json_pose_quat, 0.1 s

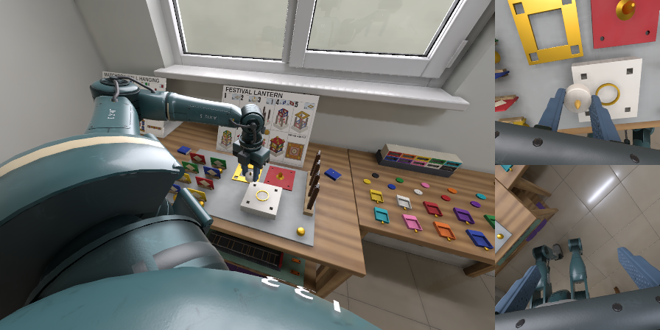R 361 -208 383, 0 0 -100, 0 -100 0, 110. L 375 374 104, 0 0 -100, 18 -98 0, 35. Base. Head 48 42. Camera 85 63 531, 49 56 -67, 75 -66 0
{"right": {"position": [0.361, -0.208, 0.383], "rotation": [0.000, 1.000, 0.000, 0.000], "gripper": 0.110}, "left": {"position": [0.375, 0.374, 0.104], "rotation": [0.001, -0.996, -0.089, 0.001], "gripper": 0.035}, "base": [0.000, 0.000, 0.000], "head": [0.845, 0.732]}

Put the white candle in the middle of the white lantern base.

{"right": {"position": [0.361, -0.208, 0.382]}, "left": {"position": [0.378, 0.329, 0.081], "rotation": [-0.002, -0.996, -0.089, 0.002], "gripper": 0.000}}
